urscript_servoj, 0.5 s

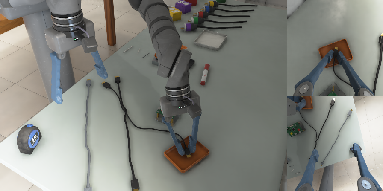R joints 97 36 -94 98 131 -109 94, 536 -154 1007, 0 0 -100, 6 -100 0, 124. L joints 73 -3 -77 32 81 -73 21, 767 13 824, 36 -9 -93, -56 -82 -14, 13. Camera 1017 -390 1411, -55 52 -65, 68 73 1
servoj([1.6996, 0.6333, -1.6347, 1.7162, 2.2884, -1.9065, 1.6376]) # right
rq_move(0) # right
servoj([1.2656, -0.0491, -1.3526, 0.5506, 1.4219, -1.2714, 0.3668]) # left
rq_move(228) # left

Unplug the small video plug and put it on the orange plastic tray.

servoj([1.2678, -0.0461, -1.3517, 0.5572, 1.4233, -1.2768, 0.3712]) # left
rq_move(198) # left
